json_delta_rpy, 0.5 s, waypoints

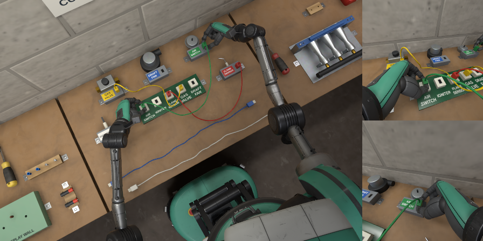R 708 -244 56, 2 61 -79, 100 -3 0, 6, tips 16 30 125, 16 58 126, 7 45 62, -10 43 56, -22 42 51. L 593 107 55, 1 -61 -79, -100 -2 0, 5, tips 16 -33 124, 16 -60 125, 6 -45 63, -11 -43 56, -22 -42 51. Base. Camera 279 103 1070, 18 -10 -98, -48 -88 0

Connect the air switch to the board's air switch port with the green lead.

{"right": {"position": {"x": 0.5, "y": 0.7, "z": -1.4}, "rotation": {"roll": -0.6, "pitch": 0.3, "yaw": 0.4}, "grip": 0.08, "thumb": {"thumb_x": -0.1, "thumb_y": -1.5, "thumb_z": 0.0}, "index": {"index_x": -0.2, "index_y": 1.8, "index_z": 0.1}, "ring": {"ring_x": -0.2, "ring_y": -0.6, "ring_z": -0.2}, "little": {"little_x": 0.9, "little_y": -1.3, "little_z": 1.0}}, "left": {"position": {"x": 0.9, "y": -0.2, "z": -1.3}, "rotation": {"roll": 0.2, "pitch": 0.5, "yaw": 0.0}, "grip": 0.07, "thumb": {"thumb_x": -0.1, "thumb_y": 1.5, "thumb_z": 0.1}, "index": {"index_x": -0.1, "index_y": -1.9, "index_z": 0.2}, "middle": {"middle_x": 0.0, "middle_y": 0.0, "middle_z": -0.1}, "ring": {"ring_x": -0.2, "ring_y": -0.4, "ring_z": -0.3}, "little": {"little_x": 0.8, "little_y": 0.9, "little_z": 0.7}}, "base": {"forward": 0.4, "left": -0.6, "turn_left": 0.0}}
